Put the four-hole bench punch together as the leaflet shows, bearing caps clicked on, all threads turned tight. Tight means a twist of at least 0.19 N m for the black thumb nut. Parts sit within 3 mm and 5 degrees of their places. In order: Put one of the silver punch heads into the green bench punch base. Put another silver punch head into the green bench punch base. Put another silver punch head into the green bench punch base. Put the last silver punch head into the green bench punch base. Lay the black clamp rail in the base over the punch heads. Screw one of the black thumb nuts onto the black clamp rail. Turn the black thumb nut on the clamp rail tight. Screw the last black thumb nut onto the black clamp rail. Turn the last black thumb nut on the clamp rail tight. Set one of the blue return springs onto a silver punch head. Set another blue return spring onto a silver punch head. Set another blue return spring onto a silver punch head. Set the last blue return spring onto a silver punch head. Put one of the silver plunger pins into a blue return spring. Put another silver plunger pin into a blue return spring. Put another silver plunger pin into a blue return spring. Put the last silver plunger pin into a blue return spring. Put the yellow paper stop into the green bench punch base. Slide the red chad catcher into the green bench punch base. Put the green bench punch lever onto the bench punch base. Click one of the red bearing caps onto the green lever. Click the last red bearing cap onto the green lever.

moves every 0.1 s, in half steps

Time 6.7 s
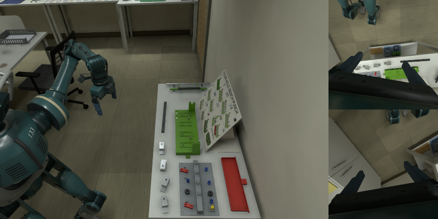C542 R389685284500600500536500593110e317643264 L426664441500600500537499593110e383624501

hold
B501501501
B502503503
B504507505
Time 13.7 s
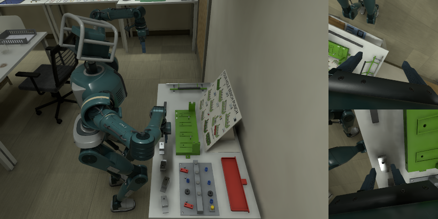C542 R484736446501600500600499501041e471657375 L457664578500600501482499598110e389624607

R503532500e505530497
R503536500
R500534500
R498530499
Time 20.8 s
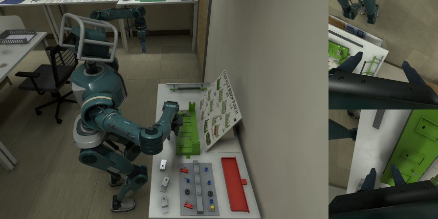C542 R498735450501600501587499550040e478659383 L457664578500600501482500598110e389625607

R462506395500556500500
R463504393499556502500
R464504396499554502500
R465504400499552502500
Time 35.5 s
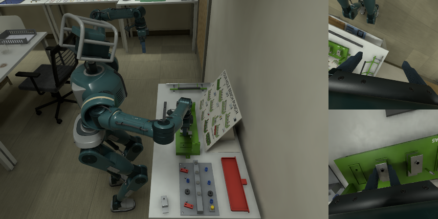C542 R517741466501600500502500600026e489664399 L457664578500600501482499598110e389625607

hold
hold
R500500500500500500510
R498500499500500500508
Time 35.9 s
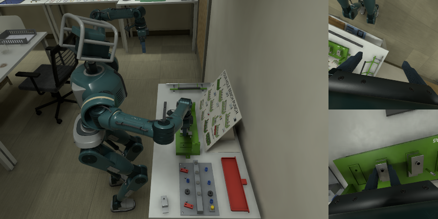C542 R517741466501600500502500600031e489664399 L457664578500600501482499598110e389625607

hold
R500500500
R500494500
R500466500
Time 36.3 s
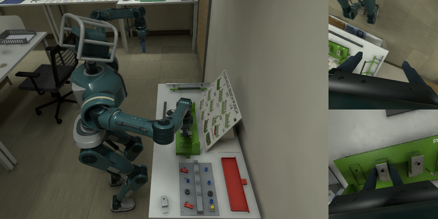C542 R516741466501600500502500600034e489664399 L457664578500600501482499598110e389625607

R498440496500502500500e491466489
R490450472500512500500
R482478442500524500507
R476502412500536500500
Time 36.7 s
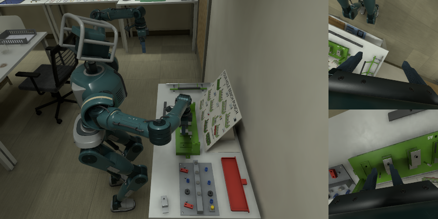C542 R514731459501600500511500599038e485659392 L457664579500600501482499598110e389625607

R469512396500544500500
R465512389502546501500
R464506386500546500500
R466504387500546500500
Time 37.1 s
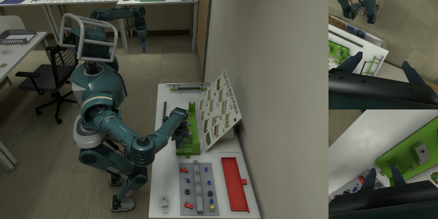C542 R508733435502600500544499590041e468663372 L457664578500600501482500598110e389625607

R466506387499548502500
R466506387499548502500
R466504387500548500500
R467504389500546500500
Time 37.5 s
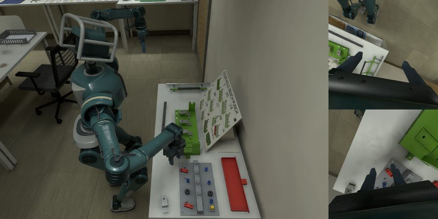C542 R500734411502600501573498568041e445669359 L457664578500600501482500598110e389625607

R466506387499546502500
R466506387499546502500e401532485
R466504387500546500500
R466504390500546500500
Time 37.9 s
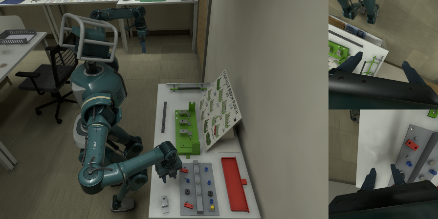C542 R493735386502600501592498539041e423676355 L457664578500600501482499598110e389625607

R468504397497544500500
R478504422497532500500
R487502451500520500500e473512503
R493500475500510500500
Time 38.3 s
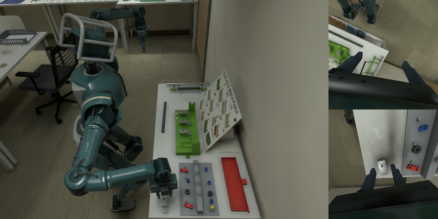C542 R488736368502600500599498514041e412679356 L457664578500600501482499598110e389624607

R496500489500504500500
hold
R501500498
hold
hold
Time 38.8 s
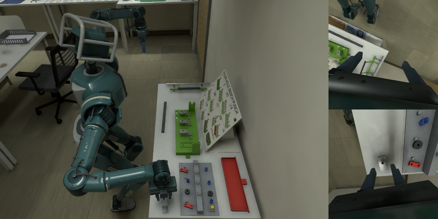C542 R487736367502600500599498512041e411679356 L457664578500600501482499598110e389624607

R500516500499502502500
R502532501
R502536501
R500532500
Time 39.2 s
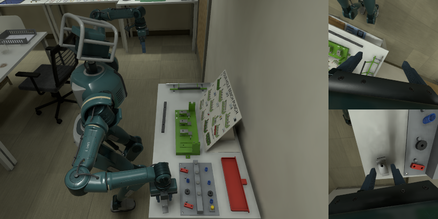C542 R487742367501600500599499512041e413678356 L457664578500600501482499598110e389624607

R500528500
R500524500
R500516500
R500508500500500500477
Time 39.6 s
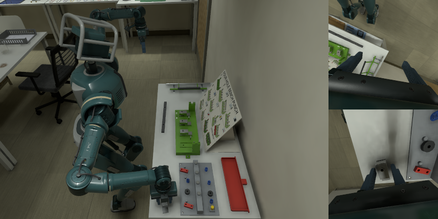C542 R488747367501600500599499512041e414678355 L457664578500600501482499598110e389624607

hold
hold
R500500500
R500496500
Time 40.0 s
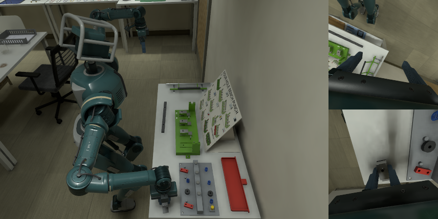C542 R488747367501600500599499512025e414678355 L457664578500600501482499598110e389624607

R500476500e496508502
R500450500e490510502
R500430500498500499490e493506502
R500420506500498500500e497502500
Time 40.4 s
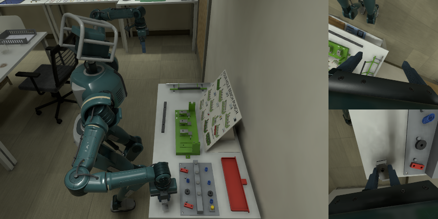C542 R487738367501600499599499512025e412679356 L457664578500600501482499598110e389624607

R510420531500484500500e520498499
R522430560499468502500
R534446586499456502500
R539458604500448500500
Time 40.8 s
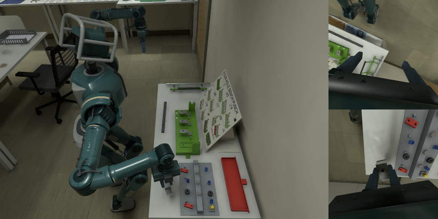C542 R492723379501600499595499532025e420677355 L457664578500600501482499598110e389624607

R541464608502444501500
R541464608502444501500
R541464608500444500500
R541464611500442500500
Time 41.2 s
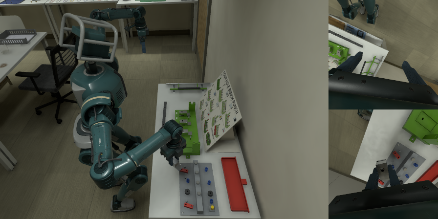C542 R500715402500600499573500569025e440668358 L457664578500600501482499598110e389624607

R540464609502442501500e599456539
R541464608503444500500e594452548
R542462609501444498500e591454557
R541470605500446500500e586458565
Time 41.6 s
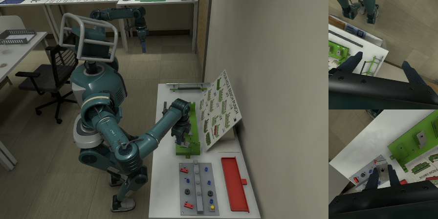C542 R509707426500600500537500593025e462659368 L457664578500600501482499598110e389624607

R537504597500450500500
R531542580501458498500
R520582553501470498500
R510604528501484498500
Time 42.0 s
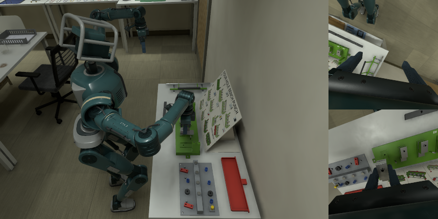C542 R516715444500600499505501600025e476657380 L457664579500600501482499598110e389624607

R505604510
R502592501500500500500
R500564497500500500500
R500538497e503508503
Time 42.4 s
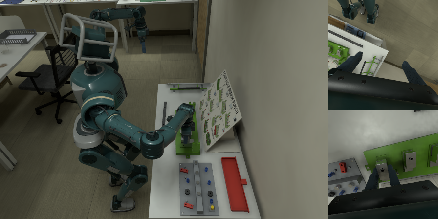C542 R516735446500600500502500600025e479665382 L458664578500600501482499598110e389624607

R500518497
R498510499
hold
R500502500
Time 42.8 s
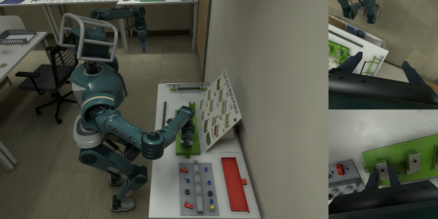C542 R516738446500600500503500600025e479665383 L457664578500600501482499598110e389624607

hold
hold
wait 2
R498500499501500498500
R497504497
